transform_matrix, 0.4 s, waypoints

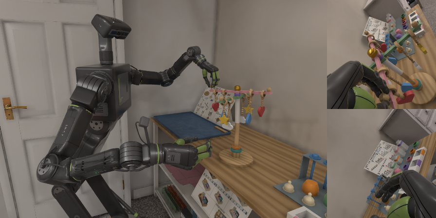R 461 -372 1100, 57 82 0, 82 -57 -8, 30, tips 15 24 125, 24 69 126, 6 69 125, -10 40 66, -22 39 59. L 538 221 1188, 17 -3 -99, -77 62 -15, 9, tips 14 -35 123, 24 -58 125, 6 -60 125, -10 -43 56, -22 -42 51. Base. Camera 421 -1015 1383, -12 96 -27, 99 12 0
right matrix: 0.064 0.818 0.572 0.461 -0.047 -0.570 0.820 -0.372 0.997 -0.079 0.002 1.100; gripper: 0.030; thumb: 0.015 0.024 0.125; index: 0.024 0.069 0.126; middle: 0.006 0.069 0.125; ring: -0.010 0.040 0.066; little: -0.022 0.039 0.059
left matrix: -0.616 -0.770 0.165 0.538 -0.784 0.621 -0.027 0.221 -0.082 -0.146 -0.986 1.188; gripper: 0.009; thumb: 0.014 -0.035 0.123; index: 0.024 -0.058 0.125; middle: 0.006 -0.060 0.125; ring: -0.010 -0.043 0.056; little: -0.022 -0.042 0.051
base: 0.000 0.000 0.000

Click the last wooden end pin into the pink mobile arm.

right matrix: 0.064 0.818 0.572 0.461 -0.046 -0.570 0.820 -0.372 0.997 -0.079 0.001 1.100; thumb: 0.015 0.025 0.125; index: 0.024 0.070 0.125; ring: -0.010 0.040 0.065; little: -0.022 0.039 0.060
left matrix: -0.616 -0.770 0.168 0.537 -0.784 0.621 -0.028 0.222 -0.083 -0.149 -0.985 1.186; gripper: 0.000; thumb: 0.015 -0.050 0.118; index: 0.023 -0.054 0.123; middle: 0.005 -0.048 0.119
